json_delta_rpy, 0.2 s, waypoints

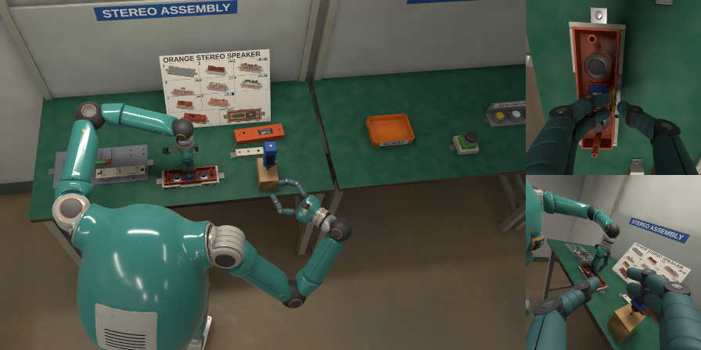R 291 -374 245, 48 87 -7, 80 -41 43, 35, tips 0 -26 145, 12 25 146, -12 25 146. L 448 -25 55, 1 0 -100, 96 27 1, 9, tips 0 14 145, 12 -12 146, -12 -12 146. Base. Camera -468 -360 1591, 51 3 -86, 14 -99 5

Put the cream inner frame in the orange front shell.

{"right": {"position": {"x": -0.1, "y": 0.1, "z": 0.0}, "grip": 0.28, "thumb": {"thumb_x": 0.0, "thumb_y": 0.2, "thumb_z": 0.2}, "index": {"index_x": 0.0, "index_y": 0.4, "index_z": 0.1}, "middle": {"middle_x": 0.0, "middle_y": 0.4, "middle_z": 0.1}}, "left": {"position": {"x": 0.1, "y": -0.2, "z": 22.7}, "thumb": {"thumb_x": 0.0, "thumb_y": 0.1, "thumb_z": 0.0}, "index": {"index_x": 0.0, "index_y": -0.2, "index_z": -0.1}, "middle": {"middle_x": 0.0, "middle_y": -0.2, "middle_z": -0.1}}, "base": {"forward": 0.1, "left": 0.0, "turn_left": 0.0}}
